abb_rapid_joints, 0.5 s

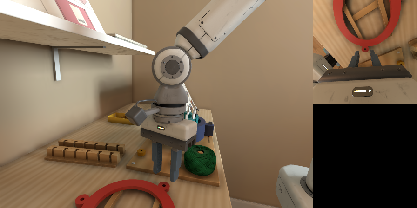R joints -23 17 120 0 44 128, 457 170 837, -1 0 -100, 96 -27 -1, 34. Torso joints 359. Base. Camera 362 482 1060, 36 -91 -22, -93 -37 3
MoveAbsJ [-23.1,16.6,119.9,0.4,43.8,128.3], vmax, fine, tool0;
g_MoveTo 33.7;
Set_torso [359.4];
Set_base [0.0,0.0,0.0];

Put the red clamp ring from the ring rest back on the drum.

MoveAbsJ [-23.2,19.7,121.6,-0.1,38.6,128.8], vmax, fine, tool0;
